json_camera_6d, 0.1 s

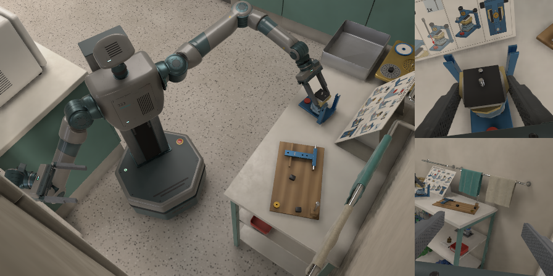R -499 178 1421, 100 7 -4, -8 83 -55, 128. L 550 -196 1774, 51 78 35, -73 61 -31, 75. Base. Camera 1551, -8 -53 -85
{"right": {"position": [-0.499, 0.178, 1.421], "rotation": [0.000, -0.549, -0.836, -0.079, 0.833, -0.547], "gripper": 0.128}, "left": {"position": [0.550, -0.196, 1.774], "rotation": [0.457, 0.100, -0.884, -0.728, 0.613, -0.307], "gripper": 0.075}, "base": [0.000, 0.000, 0.000]}

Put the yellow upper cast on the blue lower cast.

{"right": {"position": [-0.499, 0.178, 1.421], "rotation": [-0.002, -0.549, -0.836, -0.079, 0.833, -0.547], "gripper": 0.128}, "left": {"position": [0.550, -0.195, 1.778], "rotation": [0.456, 0.099, -0.884, -0.728, 0.613, -0.307], "gripper": 0.065}, "base": [0.000, 0.000, 0.000]}
